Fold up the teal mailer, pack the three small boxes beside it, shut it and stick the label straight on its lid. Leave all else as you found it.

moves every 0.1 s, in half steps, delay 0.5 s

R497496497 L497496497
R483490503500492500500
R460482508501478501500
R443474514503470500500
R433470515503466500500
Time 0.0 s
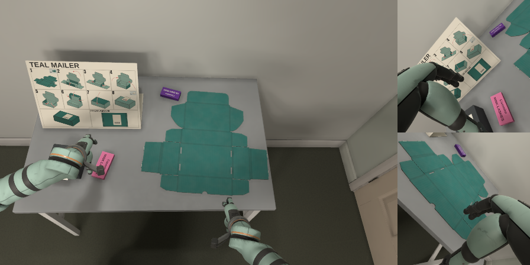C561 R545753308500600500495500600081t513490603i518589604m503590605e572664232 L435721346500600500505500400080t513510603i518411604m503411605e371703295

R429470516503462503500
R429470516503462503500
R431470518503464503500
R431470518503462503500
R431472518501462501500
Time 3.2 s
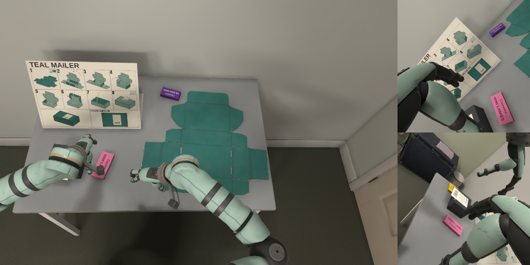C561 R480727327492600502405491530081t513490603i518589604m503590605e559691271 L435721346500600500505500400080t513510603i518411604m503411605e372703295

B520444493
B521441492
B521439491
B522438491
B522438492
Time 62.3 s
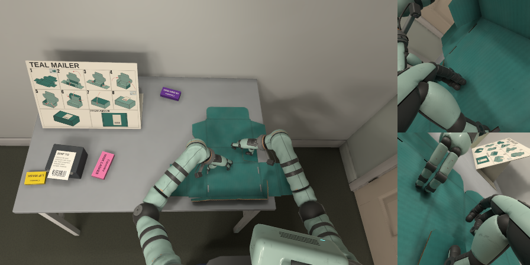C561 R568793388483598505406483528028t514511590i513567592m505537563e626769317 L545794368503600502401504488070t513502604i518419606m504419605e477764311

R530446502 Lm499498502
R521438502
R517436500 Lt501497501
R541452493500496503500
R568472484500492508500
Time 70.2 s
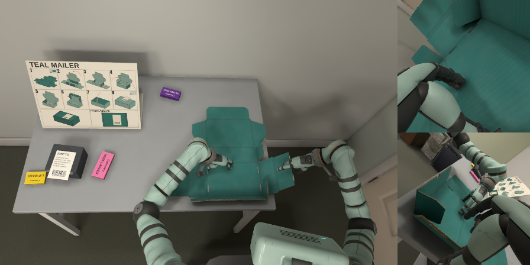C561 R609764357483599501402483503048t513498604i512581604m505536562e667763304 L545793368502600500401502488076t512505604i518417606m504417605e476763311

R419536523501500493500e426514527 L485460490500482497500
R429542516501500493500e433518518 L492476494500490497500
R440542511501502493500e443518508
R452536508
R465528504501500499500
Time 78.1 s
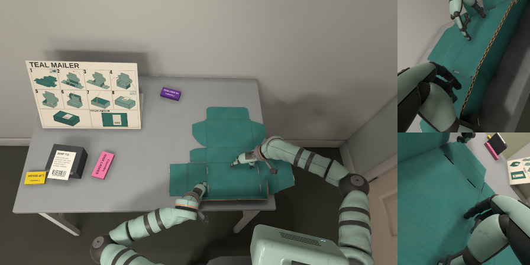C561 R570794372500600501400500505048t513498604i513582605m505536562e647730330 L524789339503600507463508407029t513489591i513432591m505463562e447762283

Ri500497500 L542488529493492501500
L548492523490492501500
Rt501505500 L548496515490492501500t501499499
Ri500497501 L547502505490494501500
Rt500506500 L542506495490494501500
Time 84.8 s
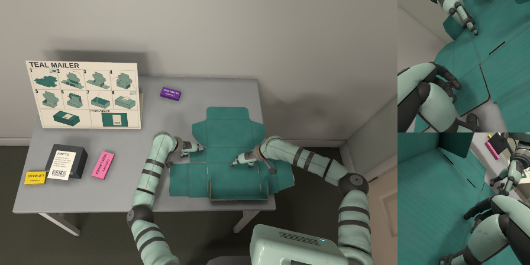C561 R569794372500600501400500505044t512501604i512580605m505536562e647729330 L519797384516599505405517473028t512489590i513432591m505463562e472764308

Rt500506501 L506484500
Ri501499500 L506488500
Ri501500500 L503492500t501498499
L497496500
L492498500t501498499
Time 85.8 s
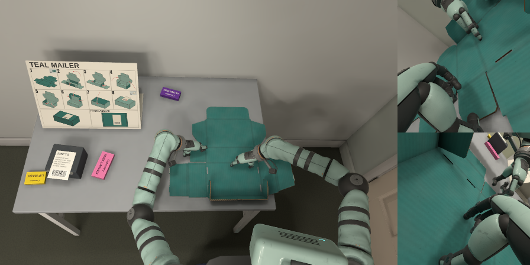C561 R569794372500600500400500505044t512501604i513580605m505536562e647729330 L521794384517598505405517473028t514489591i513432591m505463562e473763309

L503508500
L503504500
Ri500500499
Rt499504500
Rt499503500
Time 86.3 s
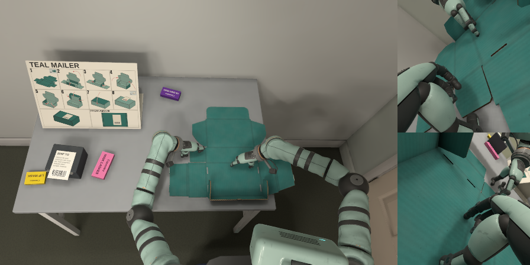C561 R569794372500600500400500505044t512501604i513581605m505536562e647729330 L518796384517599505405517473028t513489590i513432591m505463562e472764309

hold
Ri500500501
L506502500
L514502500
L518502502
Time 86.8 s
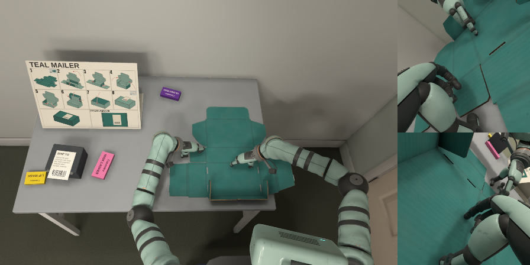C561 R569794372501600500400501505045t512501604i513580604m505536562e647729330 L518797384516599505405517473028t513489590i513432591m505463562e472764308

Ri501501501 L520502503
L516500502
hold
Lt501497500
hold
Ri501502499 Lt501496499
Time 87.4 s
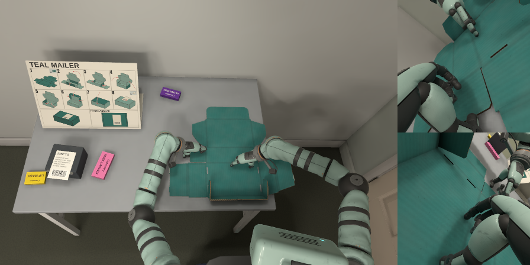C561 R569794372500600501400500505044t512501604i512580605m505536562e647729330 L521797384516599505405517473029t513490591i513432591m505463562e473764309

Ri501503499 Lt502495499
L508500503
L510492502t502495499
L510478502t501494498
L516462502
Ri501503499 L525452500
Ri501504499 L538452502t501494497
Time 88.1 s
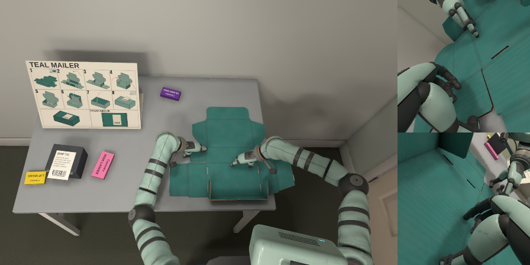C561 R569794372500600501400500505045t512500604i512580605m505536562e647730330 L521797384516599505405517473031t512491591i513432591m505463562e474764309

L548458503t502494497
L559470503e527498516
Rt500504501 L564486505e534504515
L564500505
L558510505t500502501
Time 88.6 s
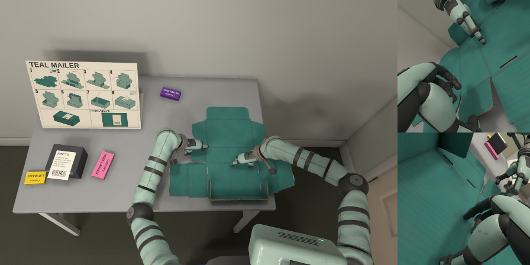C561 R569794372500600501400500505045t512500604i513580605m505536562e647730330 L523789384516599505405517473030t512490591i513432591m505463562e473762310

L549508505t500503501
Ri499500500 L544516502t499504501
L538526502
Ri499500501 L531534503t499503501
L525538503
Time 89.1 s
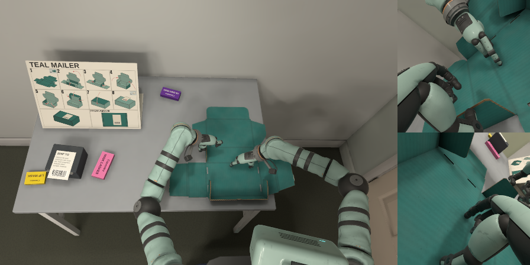C561 R569794372501600500400501505045t512501604i513582604m505536562e647729330 L537782385516599505405516473023t514484589i513432591m505463562e479759315

Rt500502501i500499501 L521538502t500502500
L516528502
Rt499502500 Lt500501500
Rt499501500
hold
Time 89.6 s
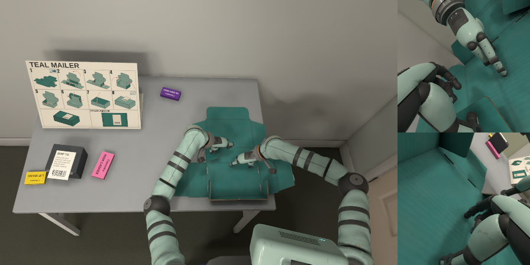C561 R569794372501600500400501505045t512501604i513582604m505536562e647729330 L548788386516599505405517473027t513488590i513432591m505463562e487762316

Rt499501500i499499499
L496490501
L489472500
L482456498
L475448500
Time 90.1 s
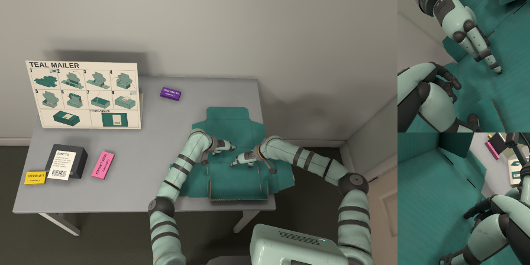C561 R569794372500600500400500505045t512501604i513582605m505536562e647729330 L552793386516599505405517473029t513490591i513432591m505463562e490764316

Ri499498500 L475442500t500499500
L484436498
Ri500498501 L476444495
L449462488500504500500
L427476479499506499500
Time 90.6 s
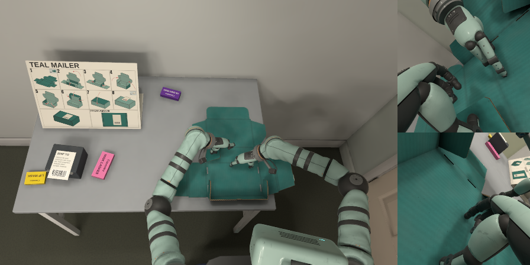C561 R569794372501600500400501505046t512500604i513582604m505536562e647729330 L548786386516599505405517473029t513490591i513432591m505463562e487762316

L415482474499506499500
L413486471500506500500
Ri500497501 L413492465499508501500
L418502457499508501500
L423516450499506501500e450514449
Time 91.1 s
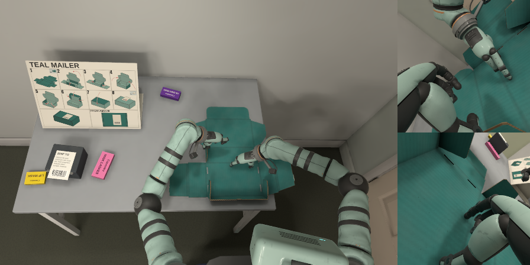C561 R569794372501600500400501505046t512501604i513582604m505536562e647729330 L538772384517598505405517474028t513489591i513432591m505463562e478756317

L427524445497506500500
L431530444497508500500
L443544450499508501500
L461564460499508501500
Rt500503500 L480574474497508500500
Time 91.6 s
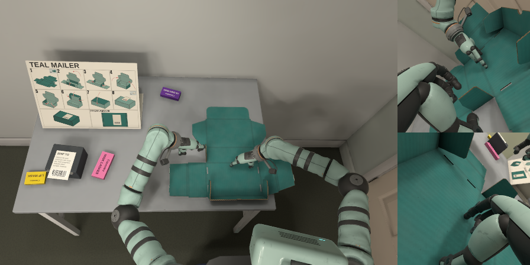C561 R569794372500600500400500505046t512500604i513581605m505536562e647729330 L514771373517598505404517480028t513489591i513432591m505463562e461755307

L496570487
L503558494500504500500
Rt500503501 L506544497
L507530499
Rt500504501 L504518501
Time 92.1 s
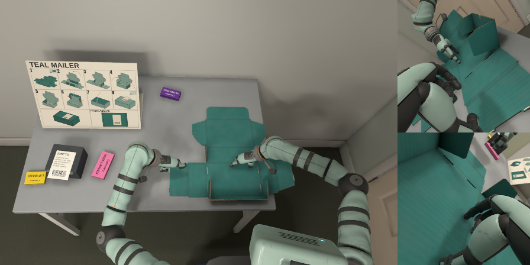C561 R569794372500600501400500505046t511500604i513581605m505536562e647730330 L498784360517598503402517487028t513489591i513432591m505463562e451761291

L504508501
Ri500497500
L503502500
hold
hold
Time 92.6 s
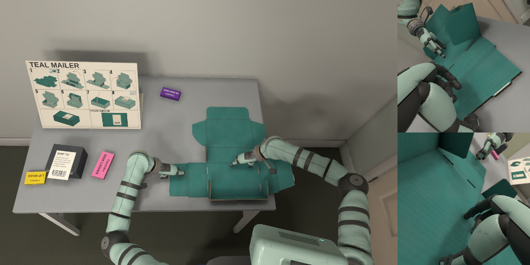C561 R569794372500600500400500505046t512500604i513581605m505536562e647730330 L499797358518598502402518489028t513489591i513432591m505463562e454768288

L510502502
L517502503
Rt500505501 L518500504e513510507
L517500503t501501500
L513500502
Rt500505501 L510500502499502499500t501499499
L508498500t501498499
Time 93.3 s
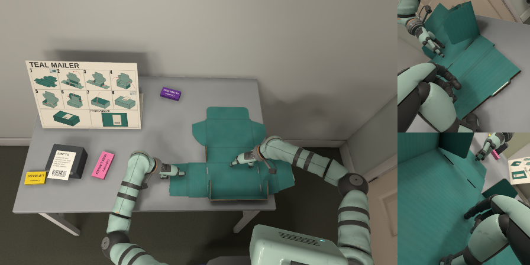C561 R569794372500600501400500505046t512500604i513581604m505536562e647729330 L499797358517598502402517489028t512489591i513432591m505463562e454768288

L507492501t501497499
L510472502
L517450500t500496499
L528442500
L538442502t500495498
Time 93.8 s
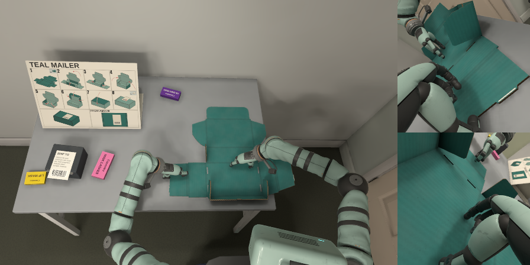C561 R569794372500600501400500505046t512500604i513581604m505536562e647730330 L501797359517599502402517490031t513491591i513432591m505463562e456769289

L541456502
Ri500498501 L530476502t500495498
L494512500
Rt500504500 L460546500
L455572500t500499500
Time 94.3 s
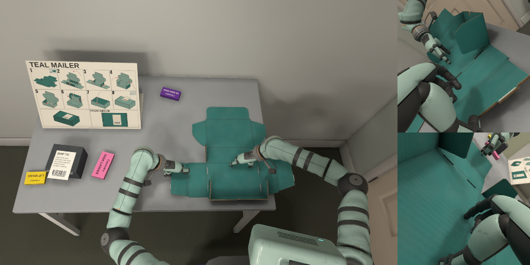C561 R569794372500600500400500505046t512500604i513580604m505536562e647729330 L503788359517599502402517490031t513491591i513432591m505463562e454765291

Ri500497501 L463580500500500500500t500501500e514536478
L480550500
Lt500502501
Lt500502501
Lt500503501
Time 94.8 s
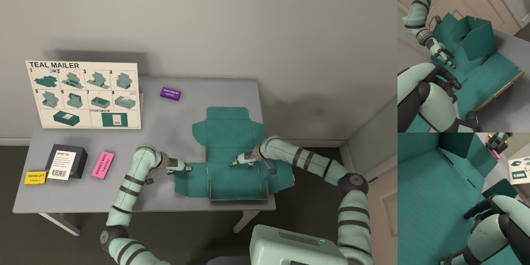C561 R569794372501600501400501505045t511501604i513581605m505536562e647729330 L503786359517598502402517490026t513486590i513432591m505463562e453764291

Ri500496500 L501500501t499503500
Rt500504501 L510500502500500494500t499503500
L518500502500500489500
L520500503500500489500t500501500
Rt500505501 L517498503502500490500
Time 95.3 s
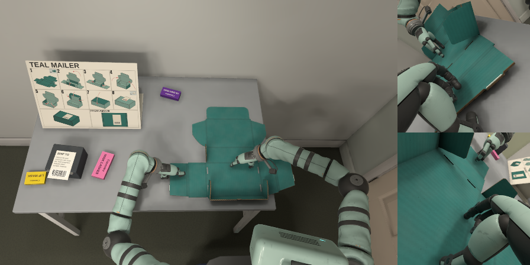C561 R569794372500600501400500505045t512501604i513582605m505536562e647730330 L499797358517598502402518490027t513487590i513432591m505463562e455769288

L513494502500500492500
L508486500500500494500t501500500
Ri500496501 L507476501
L510466502500500497500t500499500
L513456502t500499500
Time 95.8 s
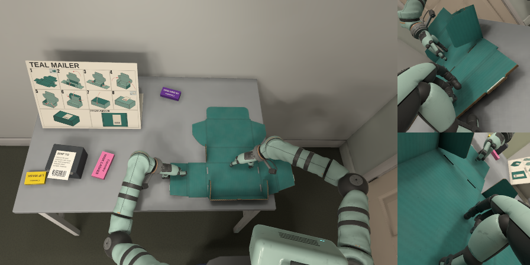C561 R569794372500600501400500505046t511500604i512581604m505536562e647730330 L501797358523597503403523490030t512490591i513432591m505463562e456770288

L518448502
L527442502500500503500
L535438502499500504500
L547438502499500504500
L557440503499500504500
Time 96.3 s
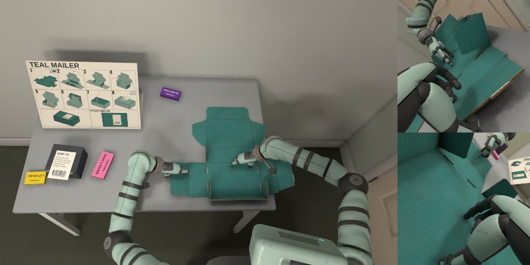C561 R569794372500600500400500505046t512500604i513581605m505536562e647729330 L504792359527596503404527490029t513490591i513432591m505463562e455769288

L566446505500500506500e522480543
Ri500496500 L575454505499500507500e531482546
L582466504499500507500t500499499e536484546
Rt500505500 L585478504e541492544
L583490505500500503500e545498540
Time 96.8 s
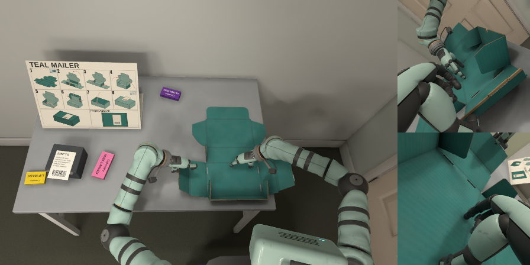C561 R569794372500600500400500505046t512500604i513581605m505536562e647729330 L512776359525597503404525490029t513489591i513432591m505463562e454762294

L581500505499500504500e548502534
L571508506
L557514503
L533510502
Rt500506501i500495501
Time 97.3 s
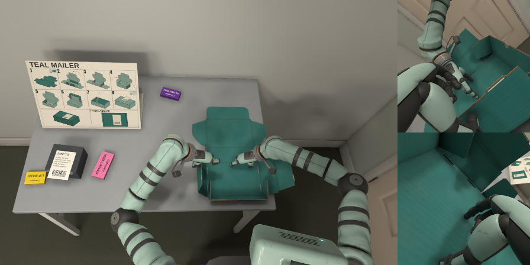C561 R569794372501600500400501505046t512500604i513581604m505536562e647729330 L532765359519598502402519490028t513489590i513432591m505463562e462757306

Lt501501500
Ri499495502
hold
hold
Ri500495501 L501500501
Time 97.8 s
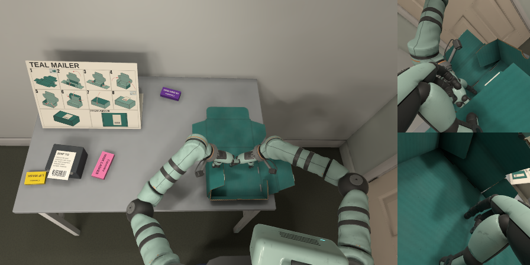C561 R569794372500600500400500505046t512500604i513581604m505536562e647729330 L548767360517599502402517490028t513488590i513432591m505463562e472758313

L503500503
hold
Ri500495500 Lt499500500
hold
hold
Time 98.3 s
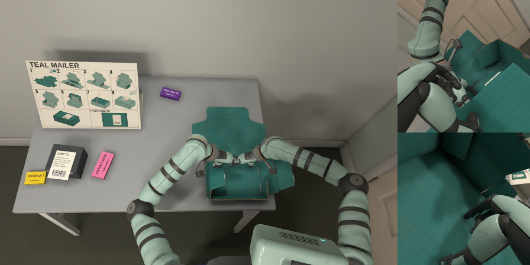C561 R569794372500600500400500505045t511501604i512581605m505536562e647729330 L549767360517599502402517490028t513489590i513432591m505463562e472758312

R501500501
Ri500494501
hold
R501500496
Rt499502500i500498500
R500496497500500500500i500499500
Ri501501500
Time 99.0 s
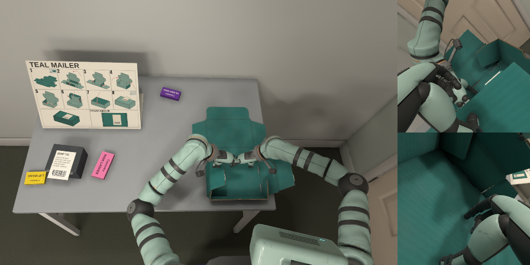C561 R569794372501600500400501505044t512502604i512580605m505536562e647729330 L549767361517599502402517490029t513489590i513432591m505463562e473758313

Rt500497501i500503500 L500500497
Rt501494500i500504500
Rt501492500i500505500 L497498497i500502500
L476484495i500505500
L448470495
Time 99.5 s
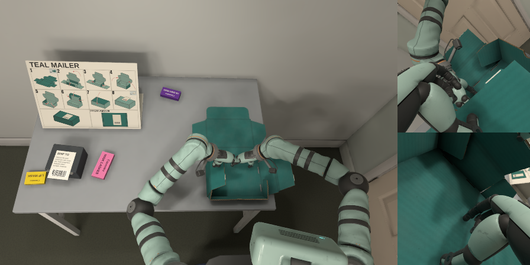C561 R569794372500600500400500505040t512504604i512576605m505536562e647729330 L549767361517599502402517490029t513489590i513432591m505463562e472758313

L424476494i500505500
L408494492i500505500
L407510493500500500500t501495500i501504499m500500499
L408520495t501487498i502510496m500500497e461510460
L419518495t502479494i503516492
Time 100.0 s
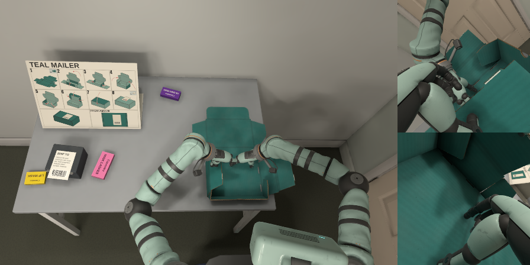C561 R569794372500600500400500505050t512497605i513583605m505536562e647729330 L545765360517599502402517490027t513489590i513435592m505463562e470757312

L434508498t502479493i503517492m500500497
R503500497 L465476510500500506500t500505502i498493504m500500502
R506502494 L497448523500500511500t500509504m500500502
R506492494 L525454543498500516500
R503476497 L543474558497500517500t500504501i499495501m500500502
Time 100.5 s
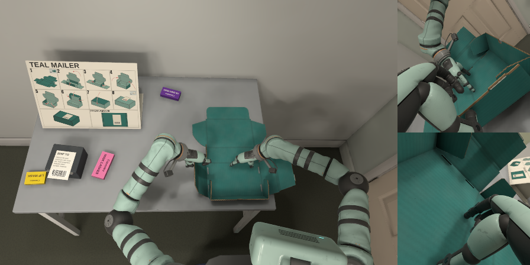C561 R569794372500600500400500505051t513496605i513583605m505536562e647729330 L520766359518598502402518490015t513482590i515445589m505463561e456756302

R503466500 L553498566498500516500
R503464494 L553520566500500514500m500500501
R502476473 L550536560501502513500
R502494448 L545546554501502513500
R505506439 L533556543501500513500
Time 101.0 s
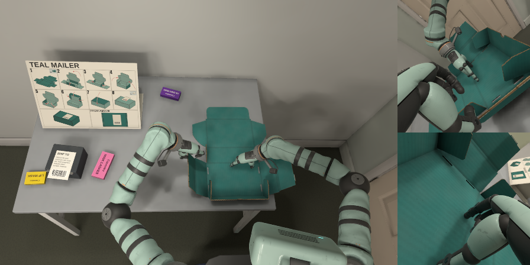C561 R569793372500600500400500505051t512496605i513583605m505536562e648729330 L516759367509600501401509490014t514479590i514442592m505463561e455747306

R505512442500500503500e520496492 L522558531500500511500
R502516453 L512552521501500510500
R502516465 L508542514501500507500
R500518477 L504524507501500504500
R500520492
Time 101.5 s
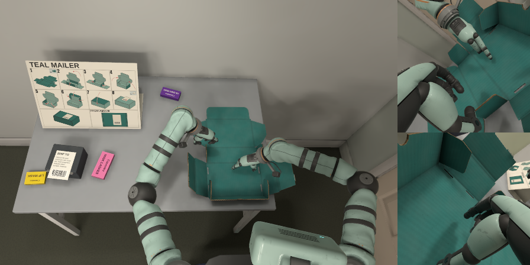C561 R570788364500600500400500505051t512496605i513583605m505536562e652724329 L529767384496600499400496491015t514480590i514441591m505463563e475743321

R500516497
R499510499
R500510497
R501512499
hold
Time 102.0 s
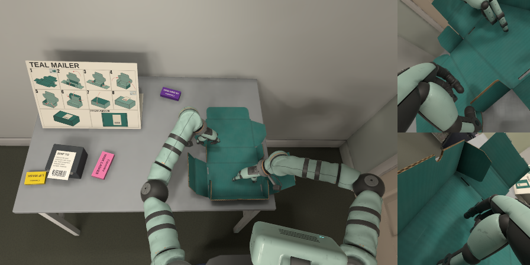C561 R570793355499600500400499505051t513496605i513583605m505536562e656724327 L531779389489599499401489491015t514480590i514441591m505463563e484745324

hold
hold
hold
Rt501502500 L500496497
Rt501503500i500501500
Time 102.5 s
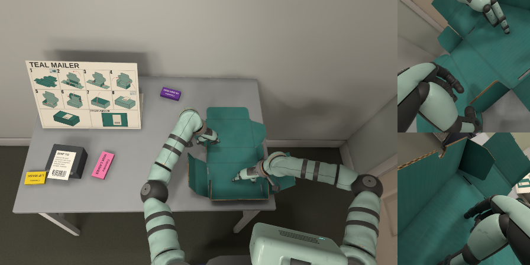C561 R570794355499600500400499505052t512494604i512583605m505536562e655725327 L531779389490599499401489491015t514480590i514441591m505463563e484745324

Rt501503501
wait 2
Rt501504501
L499502499t501495500i501505500
L500514497500498500500
L500524497
L500528500t500498500i500505500
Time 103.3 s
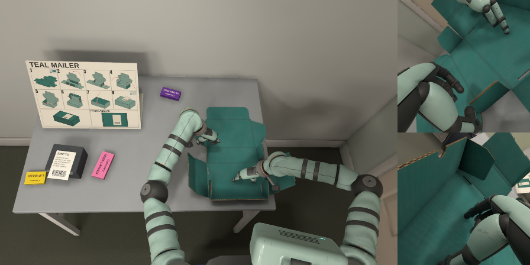C561 R570794355499600500400499505052t512495604i513583605m505536562e655725327 L531778388489599499401489491015t514480590i514441591m505463563e484745324

Rt502504501 L500526500t500499500i500505500
L499520499t500499500i500505500
L499512499t500498500i501505500
L501504499t500497500i501505500
L501500499t500497500i501505500
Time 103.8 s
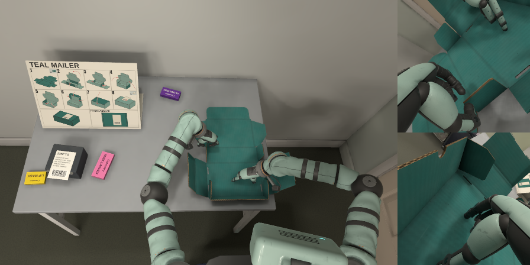C561 R570794355499600500400499505052t512495604i513583605m505536562e655725327 L531783388489599499401489490008t515475590i515446591m505463563e484747323

Rt501505500 Lt500496500i500505500
Lt500496500
Lt500496500
R501516499500500500500t502505501 Lt500499499i500502499
R500518497 Lt500496497i501506496m500500498
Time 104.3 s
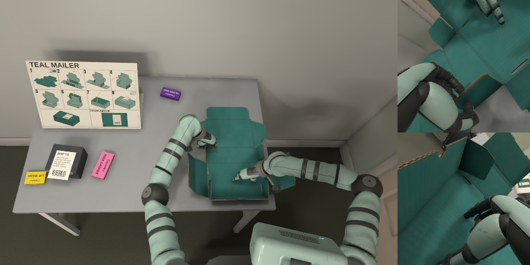C561 R570794355499600500400499505052t513495605i513583605m505536562e655725327 L531787388490599499401489490002t515473590i516453592m505463562e484749323

Lt501492495i502509494m500500497
Ri501500500 Li502509494
R501518499t502506502 Lt501491496i502510494m500500497
hold
Lm500500497
